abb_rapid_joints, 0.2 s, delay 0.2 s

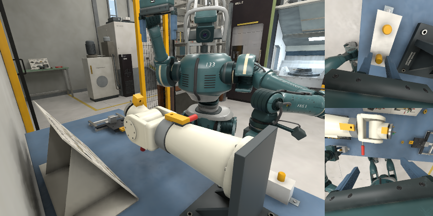R joints 156 2 -133 59 -19 105 -141, 414 -48 463, 0 0 -100, 0 -100 0, 110. L joints 59 59 -55 107 78 -102 113, 436 303 67, 0 -1 -100, 95 -32 0, 34. Torso joints 283. Base. Camera 969 290 417, -81 -49 -32, -50 86 -4
T_ROB_R: MoveAbsJ [155.9,1.7,-132.6,58.5,-19.2,104.9,-140.7], vmax, fine, tool0;
T_ROB_R: g_MoveTo 110.0;
T_ROB_L: MoveAbsJ [59.0,59.1,-54.8,107.0,77.9,-101.5,113.2], vmax, fine, tool0;
T_ROB_L: g_MoveTo 34.0;
Set_torso [283.0];
Set_base [0.0,0.0,0.0];

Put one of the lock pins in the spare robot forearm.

T_ROB_L: g_MoveTo 0.0;
Set_base [-0.1,0.1,0.0];
